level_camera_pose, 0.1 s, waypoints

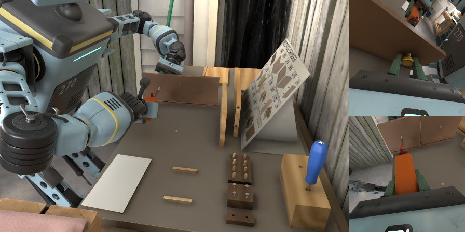R -93 459 923, 16 47 87, 98 -1 -18, 42. L -56 456 1148, -34 46 -82, -91 -39 15, 29. Base. Camera 551, 0 46 89, 100 0 0
R477615481516547587598499482042 L486614537466546418409461515029 B500500500

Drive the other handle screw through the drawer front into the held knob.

R477615482515547587599499483032 L486614537466546418409461515000
